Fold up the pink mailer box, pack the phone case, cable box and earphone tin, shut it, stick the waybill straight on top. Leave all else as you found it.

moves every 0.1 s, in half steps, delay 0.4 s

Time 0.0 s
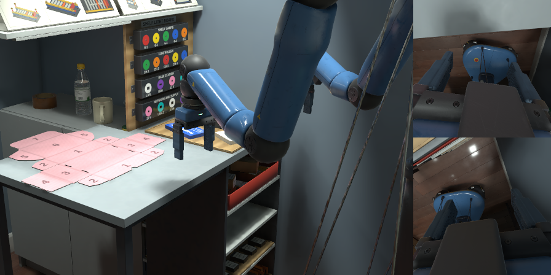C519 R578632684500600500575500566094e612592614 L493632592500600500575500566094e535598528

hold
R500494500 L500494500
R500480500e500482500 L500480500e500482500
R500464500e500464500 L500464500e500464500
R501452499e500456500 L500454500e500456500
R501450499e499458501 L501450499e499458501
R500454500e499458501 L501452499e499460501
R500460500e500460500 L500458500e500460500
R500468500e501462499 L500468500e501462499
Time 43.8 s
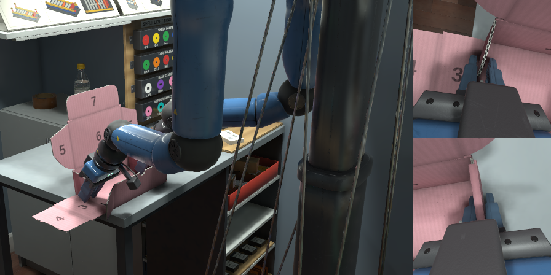C519 R455652611456583535556495583015e557585575 L425652567454583532555499583020e496586485

R502528512506500503504 L503510494489500488503
R500516509 L507494501482500480500
R498512508 L508476509483500478500
L508462518486502480530
L509474527
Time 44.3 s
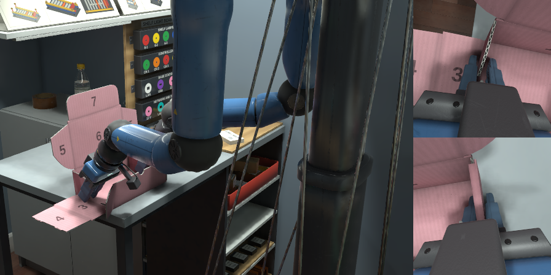C519 R455652610456583535556495583016e557586575 L425652567455584531556499583020e495586486

L506488538498500497500
L508498539
L515502535
L513502536
L508502539
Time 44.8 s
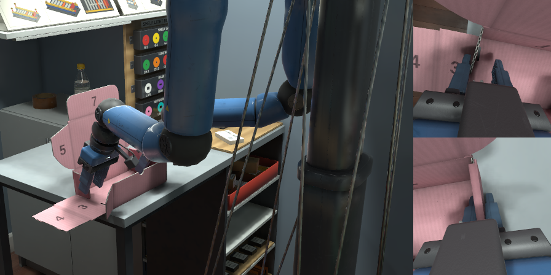C519 R455652610456583534556496583015e557586575 L428646572469592522556500583050e490585493

L499502539
L492502539
L493502525
L499496507499500498460
L511466487498500497460
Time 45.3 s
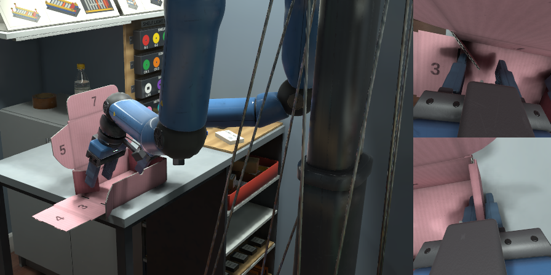C519 R455652610456583534556496583014e557585575 L430646581469593521556500583050e488584500

L524438473497500495460
L534442455494500494500
L543460439493500492500
L548482427493500492463
L551496419493500492500
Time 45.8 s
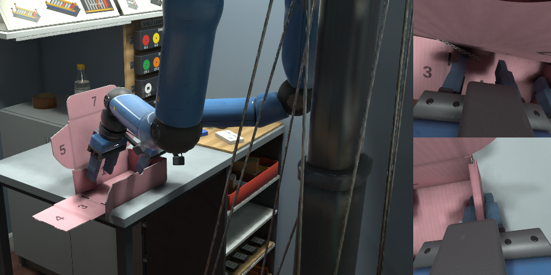C519 R455652610456583534556496583014e557585575 L432641582470593521556499583050e488584499

L551500419494500490500
L551502419494500490500
L550510421492500491500
L542524428492500491500
L523554451491500489500
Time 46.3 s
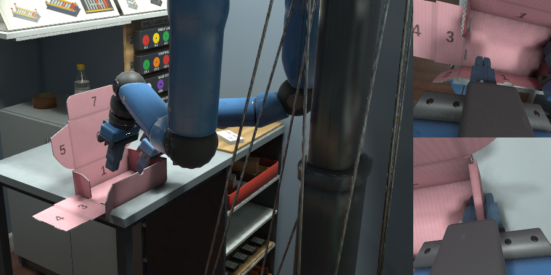C519 R455652610456583534556496583014e557585575 L446632561478596516556500583000e497585483

L500576472490500487500
L469558481489500485500
L442526482489500485500
L430508494
L431502509
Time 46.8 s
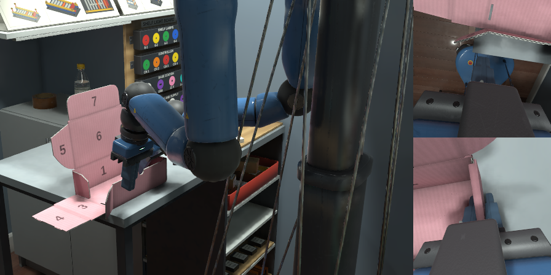C519 R455652610456583534556496583014e557586575 L455643544487599509556500583000e504584472

L440500527
L451500544
L472500560
L492500567500500500500
L508500562
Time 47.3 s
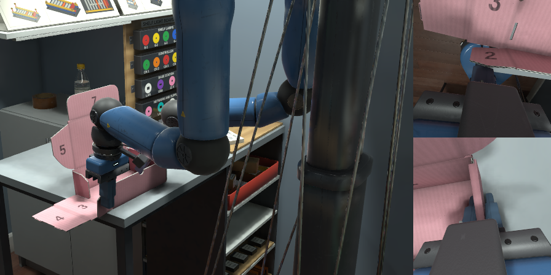C519 R455652610456583534556496583014e557585575 L438646544494600504556500583000e497586484

L515500551
L528500542
L538500534
L541502520
L540502510
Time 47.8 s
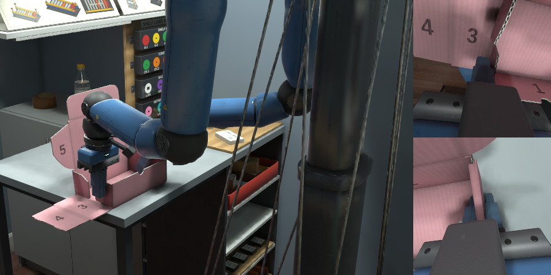C519 R455652610456583534556496583014e557585575 L436646558494600504556500583000e489585494

L524502502
L507496501
R501514511508504502500 L488460500
L476428498
L479446500
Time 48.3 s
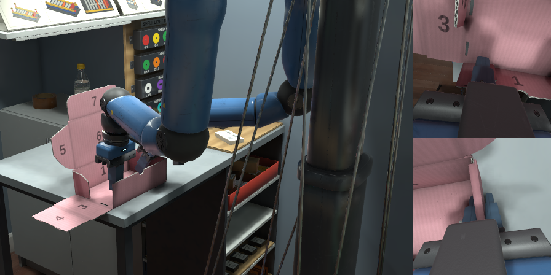C519 R455652610455583533555496584014e557585575 L446646564493600504556500583000e491585494

L491484500
hold
hold
hold
hold
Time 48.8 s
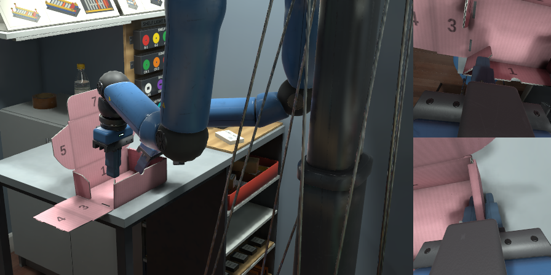C519 R455652610456583533555496583014e557585575 L443635564494600504556500583000e489585495

L499500503
hold
L499500503
hold
hold
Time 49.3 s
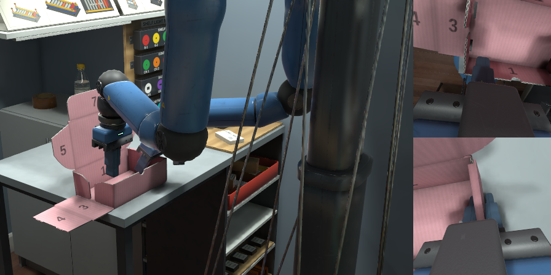C519 R455652610456583533556496583014e557585575 L443636564494600504556500583000e489585495

L474492482513500495500
L450486464526498490500
L440494456532496487500
L442506455533498489500
L442510455533498489500
L444510454533498489500
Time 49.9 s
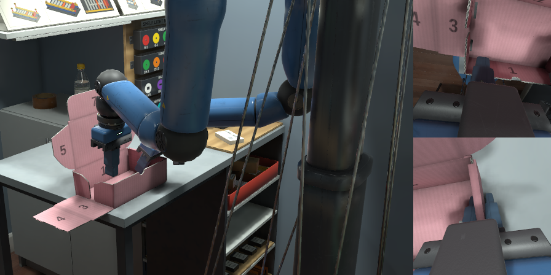C519 R455652610456583534556496583014e557585575 L439634561497599511556493583000e490585492

L444510454533498489500
L444514454532496487500
L447530452529498486500
L452550447525498488500
L457562444523498487500
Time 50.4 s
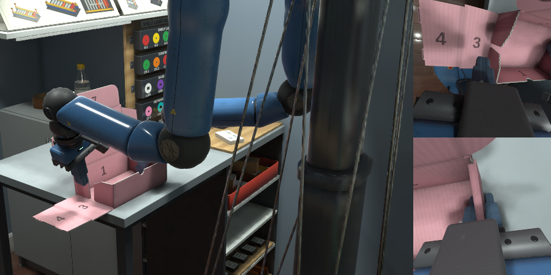C519 R455652610456583534556496583014e557585575 L422636547509589545551457575000e490585488

L462568448520500486500
L470572459515500489500
L480574472509500492500
L503554505504500495500
L527522540
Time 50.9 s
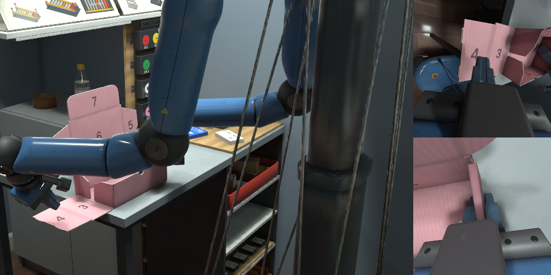C519 R455652610456583534556496583014e557585575 L410647533518575564543435563000e475583487

L530486545
L512454530
L501436522
L497432523
L498432529
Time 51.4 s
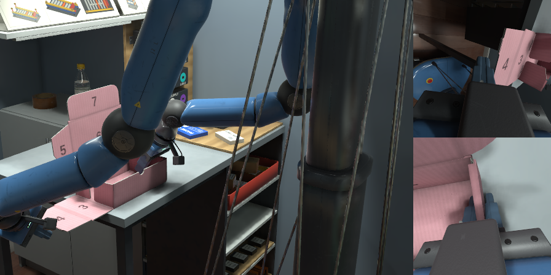C519 R455652611456583534556496583014e557585575 L411658534521569569540429559000e469582487

L503432537502500499530
L505450536
L502470529500500500540
L506484527500500500540
L512492530502500499540
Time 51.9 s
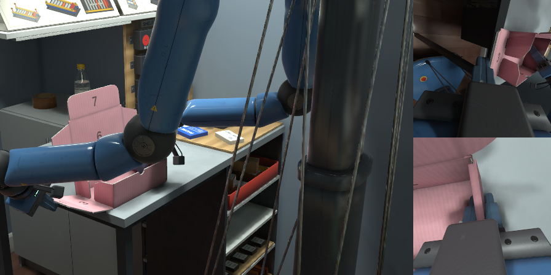C519 R455652611456583534556496583014e557585575 L411640541521569569540429559000e476583488

L520500535501500497540
L526504543499500498532
L535508554500500500500
L542512566
L545516571
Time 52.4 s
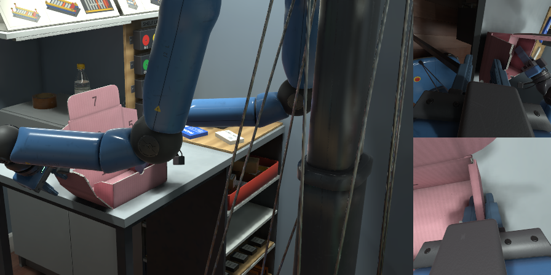C519 R455652611456583534556496583014e557585575 L415635549521569569539429558055e479584489

L547520570
L536518556493498508500
L522516536485494518500
L512514521480492525497
L503516510479492528493
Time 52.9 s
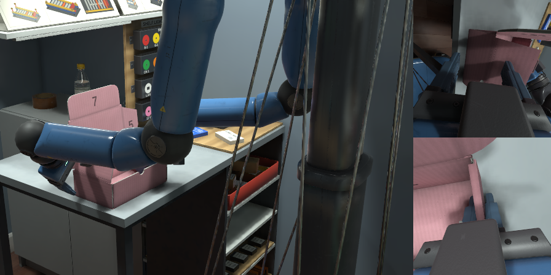C519 R455652611456583534556496583014e557585575 L425638564521569569539429559072e484585491

L500520504479492528500
L499522503479494528483
L498526501480494530500
L499528503482494529490
L497528499482496529490
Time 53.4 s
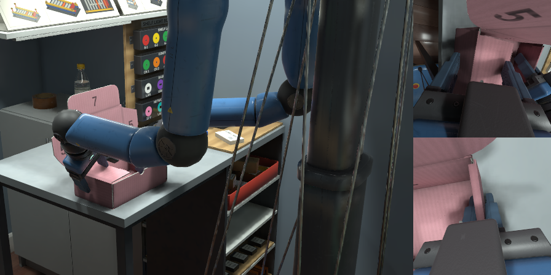C519 R455652611456583534556496583014e557585575 L430642571502582558548449571068e492585488

L497528499484498529490
L493522495486498528490
L492516493488498527490
L493510495493498520491
L497506499
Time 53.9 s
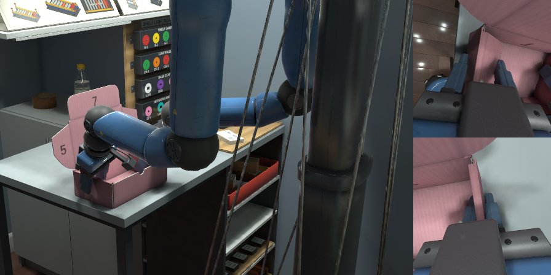C519 R455652611456583534556496583014e557585575 L429646570473587540555480581042e496586485

hold
hold
L484504495494500510490
L469502490490500519490
L472502491490500515490
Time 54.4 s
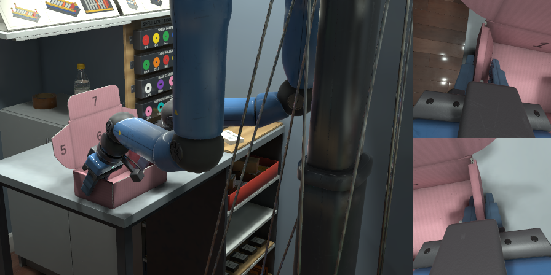C519 R455652611456583534556496583014e557585575 L428648568457583534556496582028e497586483

L481506495492498507490
hold
hold
hold
L489508497498498501496
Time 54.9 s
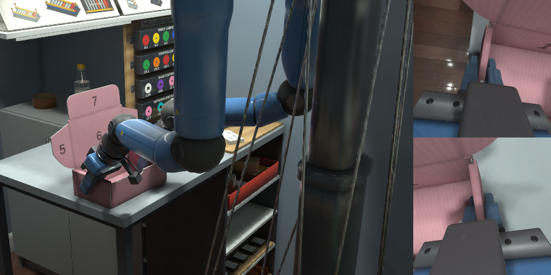C519 R455652611457583535557496582014e556586575 L425647567450581531557504582015e497586483

R498516505 L489514497498498501505
R499518507 L488522495
R499520510 L487530493
R497522511 L486538492
R498526513 L486544492
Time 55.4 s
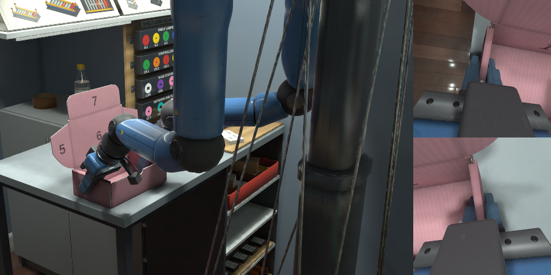C519 R455652611457583535557496582014e556585575 L425647567450581531557504582014e497585483

R496528514509498504500 L485548490
R497530515 L486548487
R497532515 L485548486
hold
L486546487
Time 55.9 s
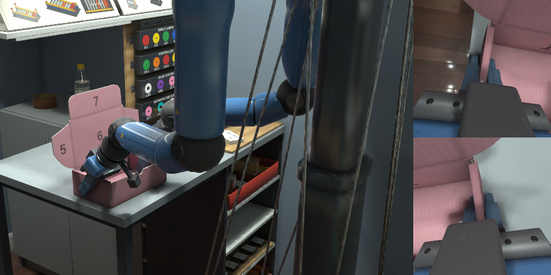C519 R455652611457583535557496582015e556585576 L425650568450580533558503582015e496585484

hold
hold
R499510507504500500500 L493516492497498502500
R496488500501500497500 L497490495500500500500
R471474498503498498500 L475474493501498502500
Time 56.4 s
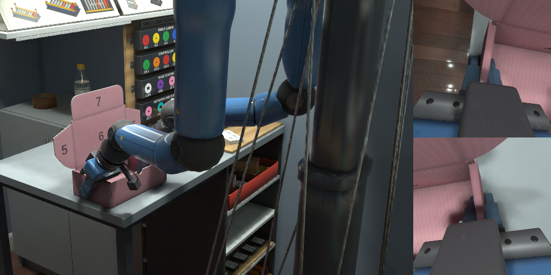C519 R455652611457583535557495582015e555585576 L425651567450581532557503582014e496585485

R444470495505496497500 L452468488499496503500
R433480492503494498500 L445478483498494501500
R432492493503494498500 L440490483498492501500
R428500495503494498500 L438498487498492501500
R430502498503494498500 L439502489498494501500
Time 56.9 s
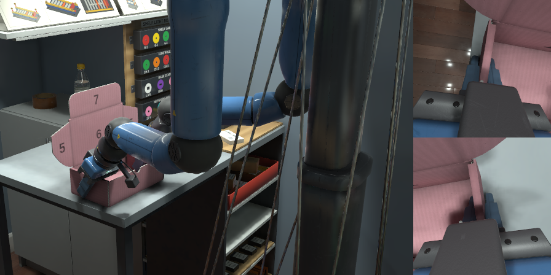C519 R450649611456584533556496583014e552586576 L421648567451581532556502583014e496586485

R458504499 L462502494498496501500
R488502500
hold
hold
hold
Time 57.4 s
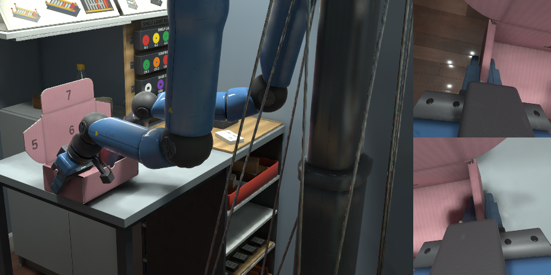C519 R432647609454584531551496586014e536584579 L405646563449581529551501586013e491585490

B500494500
B502484500
L499500503 B504472500
B505462500
B505453499
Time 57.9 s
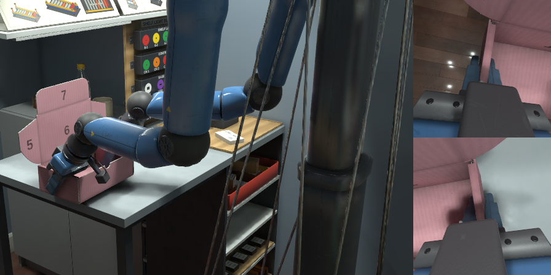C519 R432647609454583531551496586014e537584579 L405646563449581530551501586013e491585491

B506446499
B507442499
B507440500
B507441500
B507444499
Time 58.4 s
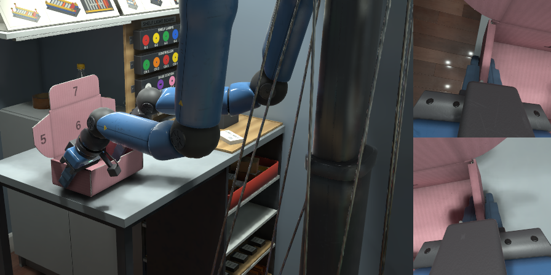C519 R440647626454584531551496586014e546584599 L413646581449581530552501586013e501585511

R500500500 B507448499
B505454499
B504462500
B503472500
B502483500
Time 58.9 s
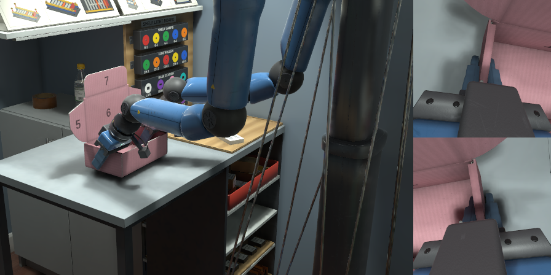C519 R456647659454584531551497586014e560584628 L429646614449581529552502586013e515585540

hold
hold
hold
hold
hold
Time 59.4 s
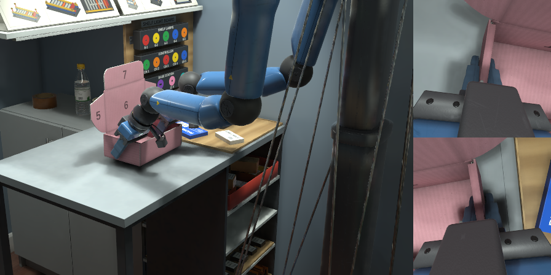C519 R463647672454584530551497586014e567584640 L436646626449581529552502586013e521585552

hold
R502514503500500500500 L501512502 B500500500
R500526500501498502500 L499524498498498501500
R499524498 L497522495498498501500
R499514498504498500518 L497514495498498501518
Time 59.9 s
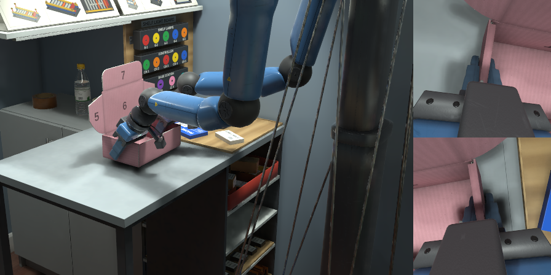C519 R462647670454583531551496586014e566584640 L435646625449581530552501586013e521585552

R501506502 L499506498
hold
L500504500
hold
hold
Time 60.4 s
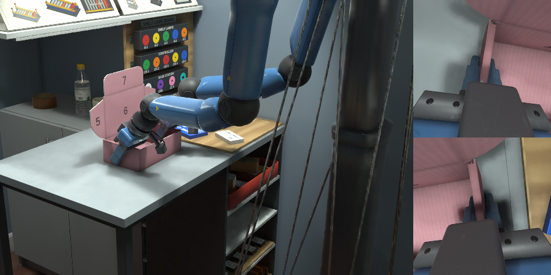C519 R461651670453583530551497586014e565583640 L435650625448580529551502586017e520585552

hold
R500504500
hold
hold
R500460500 L500458500
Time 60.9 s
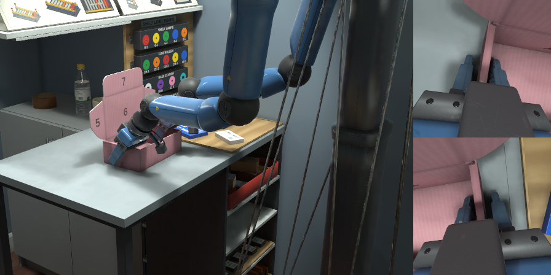C519 R462651670454583531550496586032e565583640 L435650625448581528551503586031e520585552

R501418502500502500500 L499418498500502500509
R506402510496504498500 L495410491497512499500
R517414525493508492500 L494428481492522498500
R528442544488512486500 L490450478489528497500
R536474560480516481500 L486472476491532496500
R536492567479518480500 L483486475491534496500
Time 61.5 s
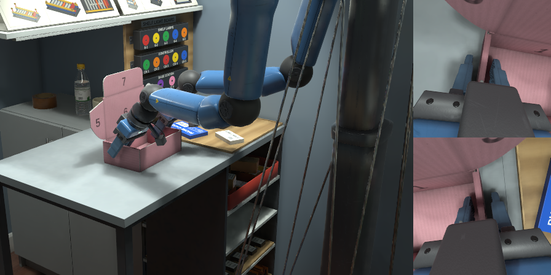C519 R462640671455584531551496586032e567584640 L434639624449581529553503585034e521585551

R532496569478518478540 L483490475489532497500
R529496571478518478540 L485490474488532495500
R524494574481520479540 L487490473488534495500
R517494578481520479540 L489492472489534497500
R512500578479518480540 L487490473489534497500
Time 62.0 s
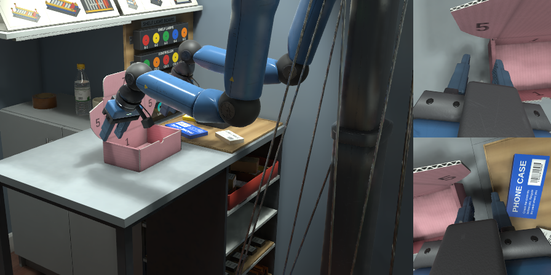C519 R472630687474595520563501578032e561582646 L431629617462586535577508564040e519585551

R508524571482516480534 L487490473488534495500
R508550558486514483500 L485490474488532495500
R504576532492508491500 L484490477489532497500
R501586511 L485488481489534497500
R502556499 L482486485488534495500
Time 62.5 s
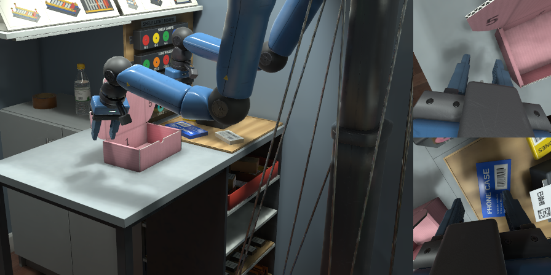C519 R476631708496600503576501565089e546573662 L427626609477591535593510534040e512584553

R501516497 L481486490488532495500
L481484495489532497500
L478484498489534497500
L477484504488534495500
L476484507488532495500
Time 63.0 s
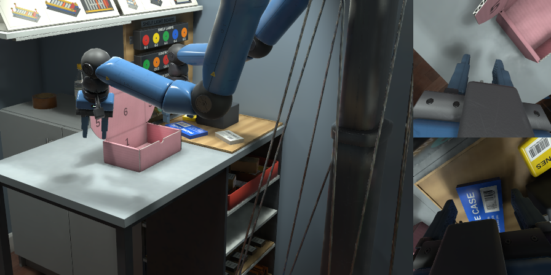C519 R477646712500600500578500562094e540568668 L422623605491595531600509502040e500581557

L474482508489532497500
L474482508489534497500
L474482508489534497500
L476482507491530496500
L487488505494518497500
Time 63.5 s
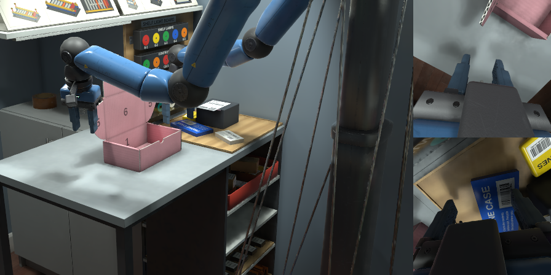C519 R477647712500600500578500562094e540568668 L416619605502597522596504473040e487575563

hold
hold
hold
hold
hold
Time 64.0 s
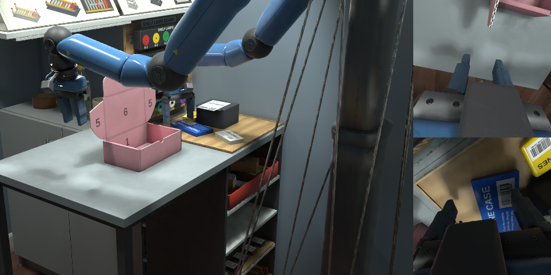C519 R477647712500600500578500562094e540568667 L411615607509599513587498450040e478569568

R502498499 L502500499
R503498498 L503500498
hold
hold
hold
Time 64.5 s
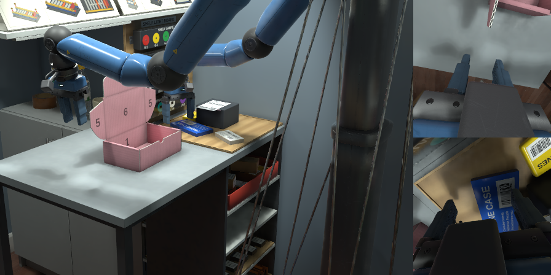C519 R477646712500600500578500562094e541568667 L411615607509599513587498450040e478569567

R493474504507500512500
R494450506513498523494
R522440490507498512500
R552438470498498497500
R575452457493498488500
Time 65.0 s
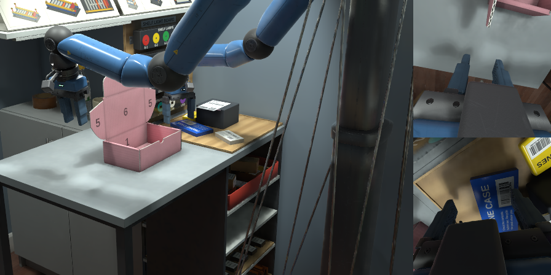C519 R476644712496600502578501562094e543570666 L411615607509599513587498450040e478569567

R585472451487500482500
R554484469
R519494489497500495500
hold
hold
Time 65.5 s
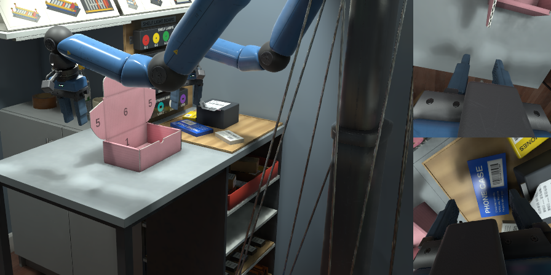C519 R490630704497600501577501564088e556579657 L411615607509599513587498450040e478569567

hold
hold
R506502494509500508500
R514502488519500517500
R518500483522498518500
